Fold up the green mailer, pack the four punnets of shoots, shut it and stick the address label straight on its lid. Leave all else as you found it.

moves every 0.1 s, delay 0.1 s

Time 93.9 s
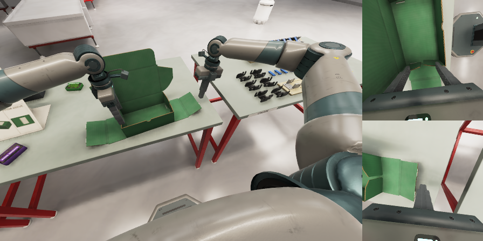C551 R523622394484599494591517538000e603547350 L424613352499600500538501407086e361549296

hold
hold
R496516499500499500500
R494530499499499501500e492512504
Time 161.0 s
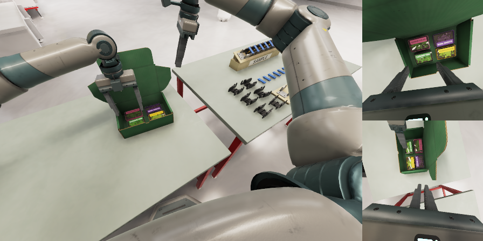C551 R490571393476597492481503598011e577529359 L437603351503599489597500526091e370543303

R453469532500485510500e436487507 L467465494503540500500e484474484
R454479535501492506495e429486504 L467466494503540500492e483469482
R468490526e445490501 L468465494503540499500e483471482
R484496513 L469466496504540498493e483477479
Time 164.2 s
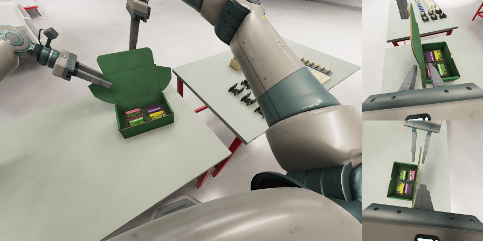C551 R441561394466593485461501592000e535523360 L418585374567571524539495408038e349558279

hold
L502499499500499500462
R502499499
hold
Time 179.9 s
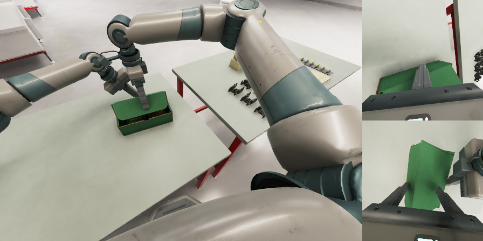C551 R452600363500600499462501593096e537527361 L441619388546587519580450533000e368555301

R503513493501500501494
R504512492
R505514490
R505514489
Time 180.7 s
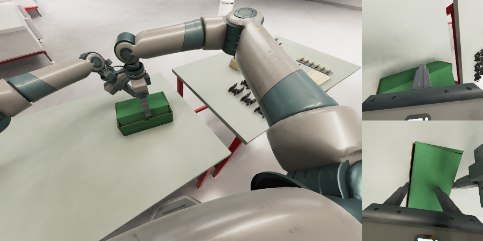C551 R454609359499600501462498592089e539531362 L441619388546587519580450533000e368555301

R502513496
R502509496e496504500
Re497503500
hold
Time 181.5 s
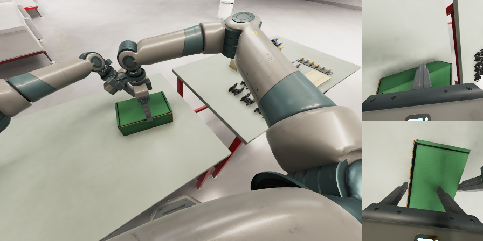C551 R455613357499600501462499593100e539533362 L441619388546587519580450533000e368555301

R501479498 L459454494501500500500e481477485
R500459498 L460454488501502501500
R494447499500498503500 L467454479503505503500
R486452499502497507503e501476496 L476455468505508505500
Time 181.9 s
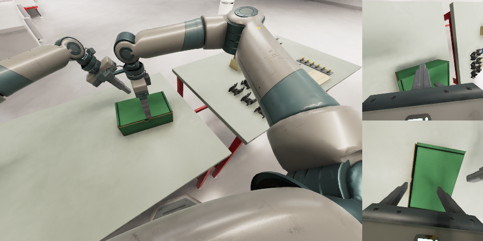C551 R455605357499600500462500593100e540530362 L427604386546587519581450532000e362548295

R473469499504494513500 L483456460506511507500
R461483499505492518491 L486456455507512507500
R452492499506490522500 L487457454507513508500
R449494500507490524484 L487459453507513508500e478477466
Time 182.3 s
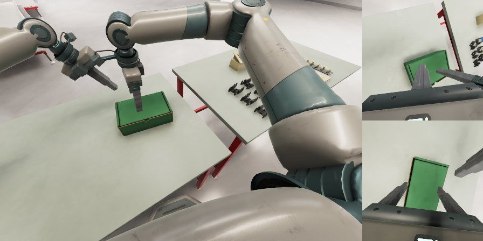C551 R444594357483599504456489589094e540525361 L420589372542588521587455517000e353540285

R449495500507489525500 L487460451508514508500e480478466
R449495499507489525493 L487462449508514508500e480481463
R448496497507489525500 L487466447508515509500e481485462
R446496496507490525493 L486469446508515509500e482487460
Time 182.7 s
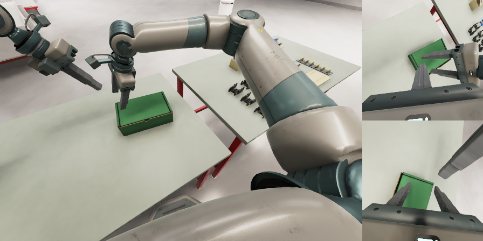C551 R426593357455589508451468581080e540532362 L415575355536590524593463498000e345532272

R443498495507490524500 L486472444508516509500
R440500493507490524494 L485472443509516509500
R437502490506491523500e474541496 L485473443509516510500
R435504489506491523494e472541494 L485473443509516510500
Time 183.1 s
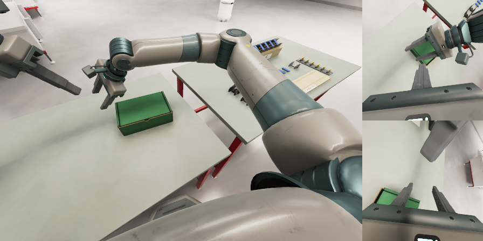C551 R405593356431572507453448572067e537543363 L410565336531591529594475477000e338528256

R434504488506491522500e468542491 L486473443509516510500
R435505488507491522494 L486474443509516510500
R435504487507491522500 L486473444509516510500
R436504487506491522485 L487474447508515509500
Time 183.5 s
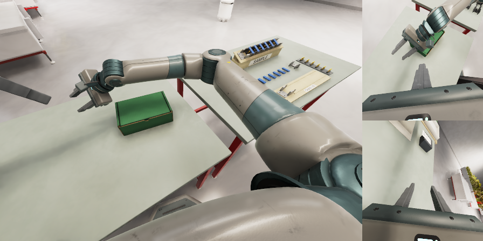C551 R382594352415552503461433563055e526557360 L404556316526590535590491457000e333527238

R436504487506491523500 L491482462505511506500
R440504488506492521500 L497490481502506503500
R459503492505495515500 L501497495
R480500497
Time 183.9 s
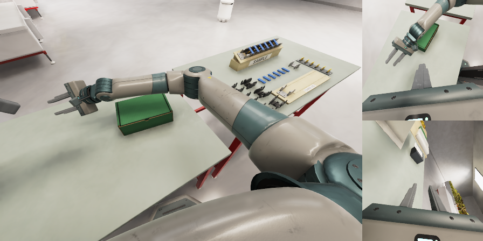C551 R360596348405530496473420554040e511568354 L401550305524590538585500447000e332527225

hold
R501498498500500502500
hold
hold
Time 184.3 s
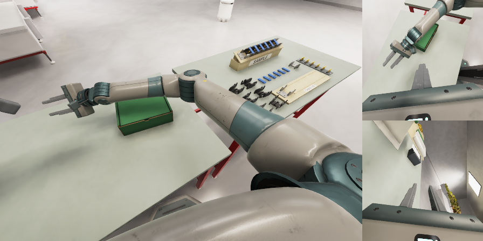C551 R357596347403525495476418552040e507570351 L401550305524590537584500446000e332527226

R501499499500500500500
hold
hold
hold
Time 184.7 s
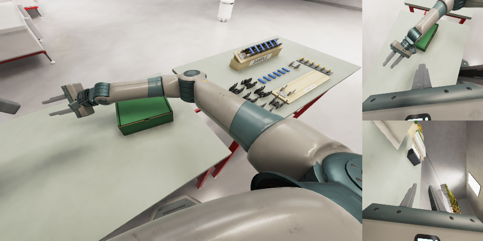C551 R356596348403525495476418552040e507570351 L401550305524590537584499446000e332527226

hold
R503499499
R503498499 L502499500
hold
R502498498
hold
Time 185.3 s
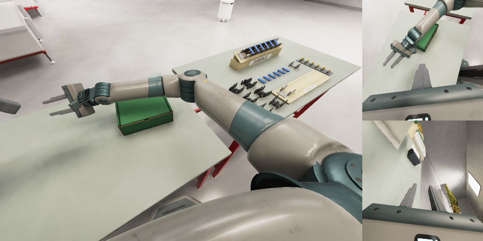C551 R357596348403525495476418552040e507570352 L401550305524590537584500446000e332527226

hold
hold
B500503502
B499512506
B498524513
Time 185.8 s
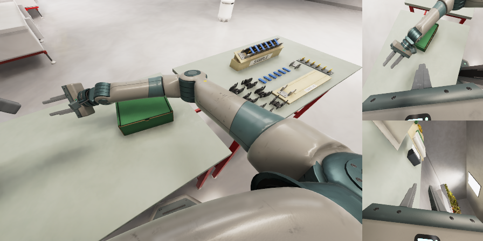C551 R357596347403525495476418552040e507570351 L401550305524590537584500446000e332527226

B497537519
B495547525
B494554529
B494558531
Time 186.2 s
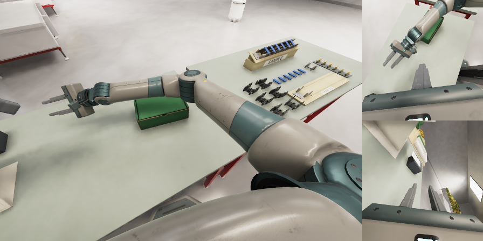C551 R357596347403525495476418552040e511570352 L401550304524590537585500447000e334527228

B494559531
L503498500 B494557530
B495551528
B496543524
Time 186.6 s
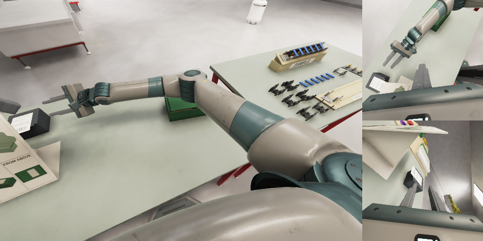C551 R357596348403525495476418552040e512571353 L401550305524590537584499446000e335527229

B497532518
B498520511
hold
hold
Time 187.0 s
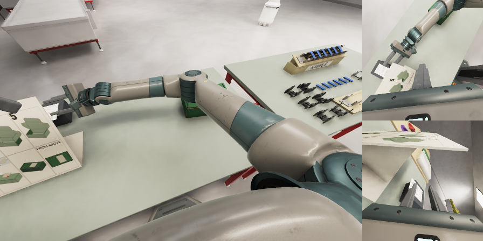C551 R358596348403525495476418552040e510571352 L402550305524590537584499446000e334527228

hold
hold
hold
hold
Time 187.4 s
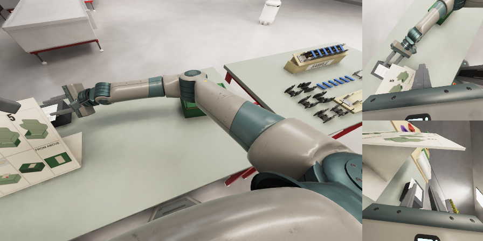C551 R357596347403525495476418552040e507571351 L401550305524590537584500446000e332527226

hold
hold
hold
hold
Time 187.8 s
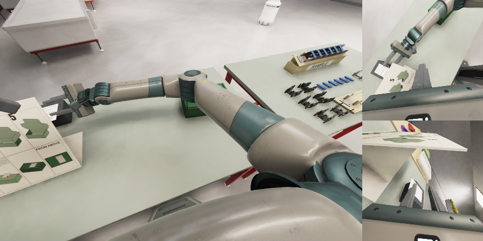C551 R357596348403525495476418552040e507571351 L401550305524590537584500446000e332527226

hold
R493517496
R485534495
R479543493500499500500
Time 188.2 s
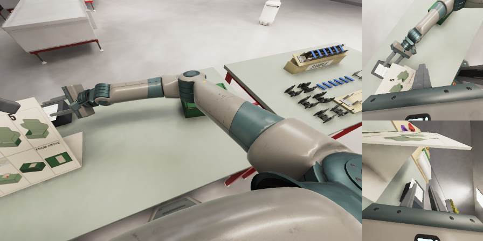C551 R355599347403525495476418552040e506571351 L401550305524590537584500446000e332527226

R477537494
R477525496
R478515497
R478508497
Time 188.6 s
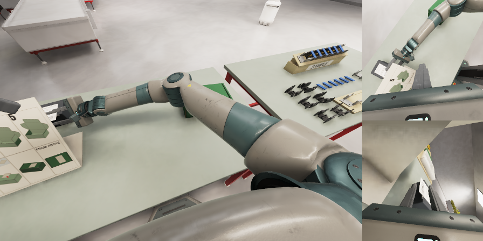C551 R347612345403525494476418552040e495569345 L401550305524590537584500447000e332527226

R479505498
R485501497
R493496499501500500480
R500494499
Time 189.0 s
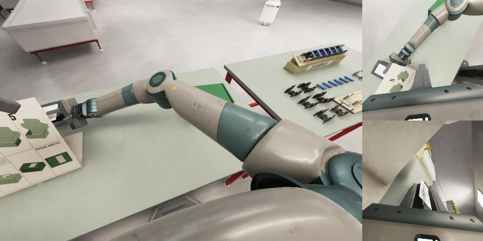C551 R340614345403525494476418552040e484564338 L401550305524590537584500446000e332527226

R503493499
R503494499
hold
hold
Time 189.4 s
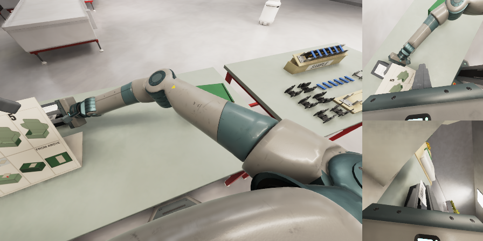C551 R340612345403525494476418552020e483563338 L401550305524590537584500446000e332527226

R502499498500501500480
hold
R502499499
hold
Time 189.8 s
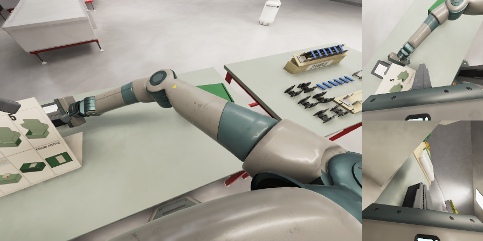C551 R339610346403524495477417551000e484563339 L401550305524590537584500446000e332527226

R503503497
R502497499
R501488501
R500478504
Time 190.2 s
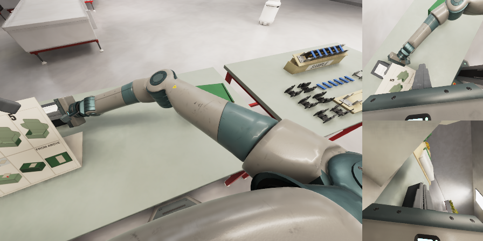C551 R339610346403524495476417551000e484563339 L401550305524590537584499446000e332527226

R499469507
R498465508
R498462510
R501459513
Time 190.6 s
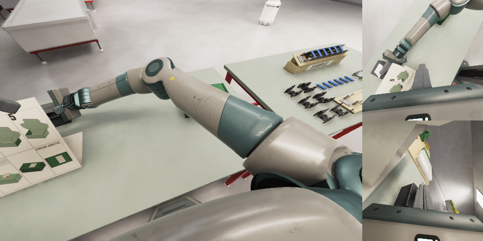C551 R338600349403525495476418552000e483554339 L401550305524590537584500446000e332527226

R505460515
R506471512e498476499
Re498489498
R503496500
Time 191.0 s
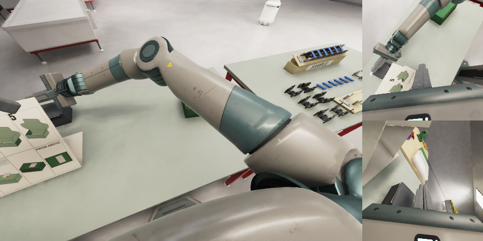C551 R339588354403525495476418552000e482541339 L401550305524590537584500446000e332527226

hold
hold
R524500506
R547500514500501500500
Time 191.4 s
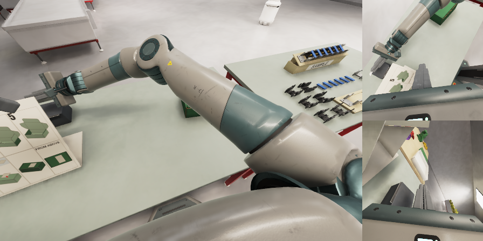C551 R339588354403525495476418552000e482540339 L401550305524590537584499446000e332527226

R565499522500502500500
R570497522500502500500
R569498520500502500500
R568498518500502501500
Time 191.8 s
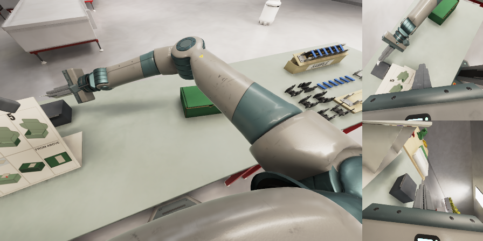C551 R360588361403526497477418552000e503545353 L401550305524590537584500446000e332527226

R567499516500502501500
R568499516500502501500 L504500502
R569499514500502500500 L518503516
R570499513500502500500 L533506532
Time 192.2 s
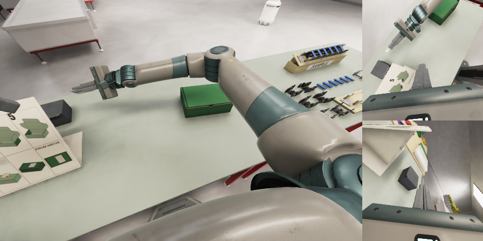C551 R383588368403525501479418553000e529555362 L401550305524590537584499446000e332527226

R570499511500502500500 L545509544
R570500510 L549510548e517485567
R570499508500502500500 L549510548
R570499506500502500500 L548510547
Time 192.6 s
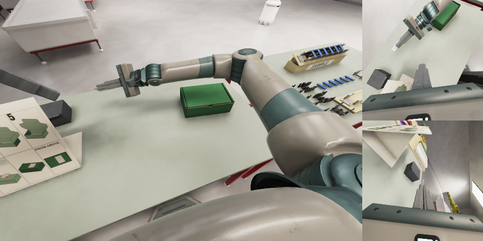C551 R407588372403525504480418554000e553558363 L416554320524590536584499446000e336523245

R570499506500502500500 L548510546501499500500
R570499507500502500500 L548510547
R570499507499502500500 L548510548e535495560
R570499507499502500500 L548510548e537495556
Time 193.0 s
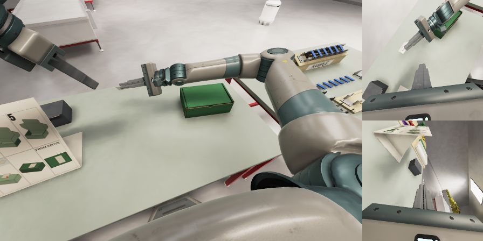C551 R431588375404525507482418554000e576556360 L432558337523590536585499447000e345519268

R570498507500502501500 L548509548
R569498507500502500500 L548510547
R569499507500502500500 L547510547
R569499507500502500500 L546511547
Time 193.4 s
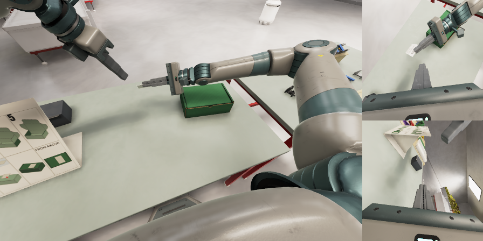C551 R455588378404525510484418555000e597547353 L449562354523590536585500447000e359518287

R569499507500502500500e540461473 L545513547
R569499507500502500500 L545516547
R568498507500502500500e537473469 L545519546501499500500
R568499507500502499500e539487466 L544520545e549511534
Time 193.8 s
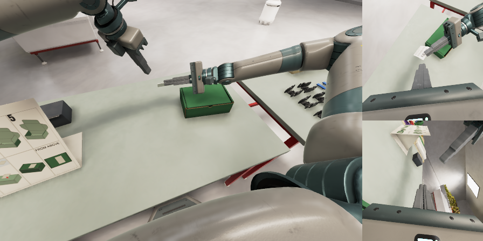C551 R479588381404524513486418555000e613535343 L465567371523590536585499447000e375520303

R568499507500502499500e540497463 L543523545e550512531
R569499508500502499500e539504462 L542523545
R569499508500502500500e538509460 L542525545
R569499508500502500500e537515458 L542525544
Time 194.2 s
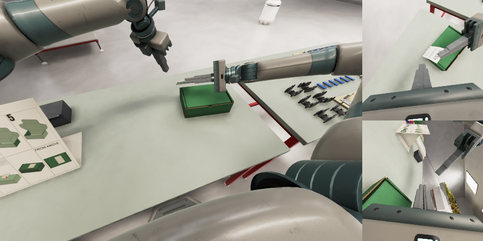C551 R503587384404525516488418556000e628532330 L481575387523590536585500447000e393523314

R568499507500502500500e534523459 L542525545
R565500507500502499500e530523460 L542524545502499500500
R546500504e520517472 L542524545
R523500501500501499500e508507487 L540524542
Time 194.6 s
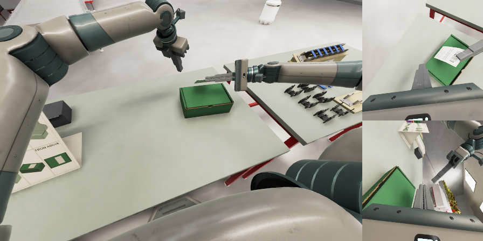C551 R527588387405525518489418556000e640539314 L496585403523590536585500448000e413530322

Re501502499 L527516529
hold
hold
L497498499
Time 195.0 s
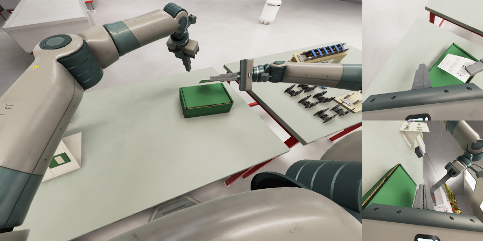C551 R530588387405525519489418556000e642541310 L506590412523590537585500448000e431535325

hold
hold
hold
R499499499 L498499499
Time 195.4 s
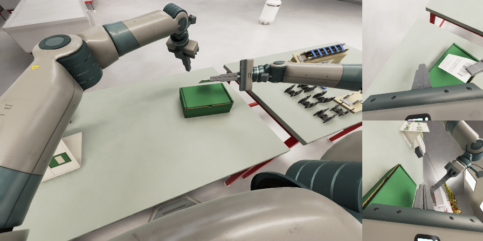C551 R530588387405525519489418556000e642541310 L505590412523590537585500448000e431535325

R497498499 L497499499
hold
hold
hold
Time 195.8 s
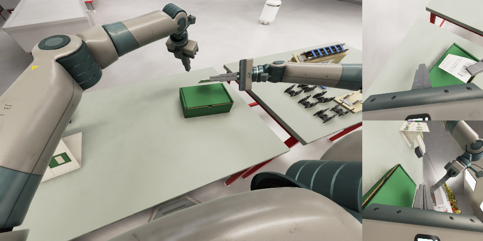C551 R529588387405525519489418556000e642541311 L505590412523590537585500448000e430535325

hold
R500509498500501500500 L519506499500501500500
R501518497 L538513500
R502525495500501500500e500512503 L553518498
R503525493500501500500 L552517495501501500500
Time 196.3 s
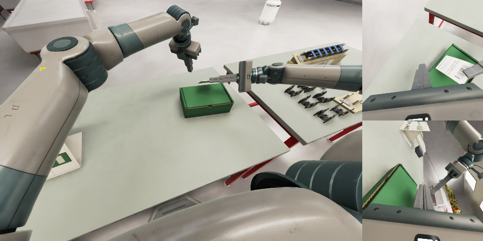C551 R530590387405525519490418556000e643542311 L511593413523590537585500447000e437536326

R502527488 L544517486
R501527484 L533518479
R500525484 L520519476e506509501
R501522487e499508501 L511520477e498507502
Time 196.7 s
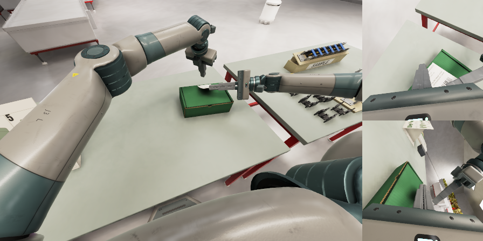C551 R530600384405525520490418556000e642546310 L527599409523590537584500446000e448540325

R501516492 L505520483
R501511495 L501520488
L500518494
L500516496
